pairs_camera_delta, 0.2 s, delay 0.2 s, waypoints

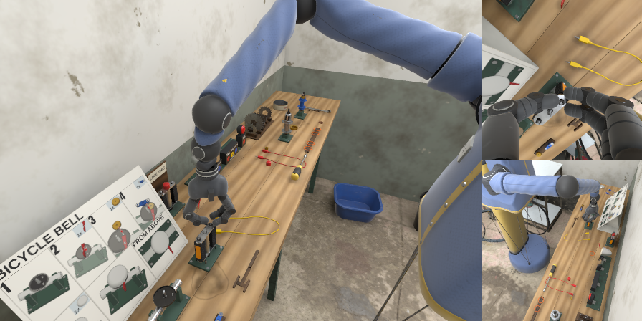R -94 187 861, -2 84 54, 96 -13 24, 7, tips 0 -16 159, 15 12 159, -15 15 161. Base. Camera 736, 2 -84 -54

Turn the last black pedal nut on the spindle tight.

rotation rx=+0.2 ry=-5.9 rz=-3.9 grip=-7 thumb thumb_x=+0 thumb_y=+5 thumb_z=-1 index index_x=+0 index_y=-3 index_z=-1 middle middle_x=+0 middle_y=-5 middle_z=-2 | base forward=+0 left=+0 turn_left=+0.0
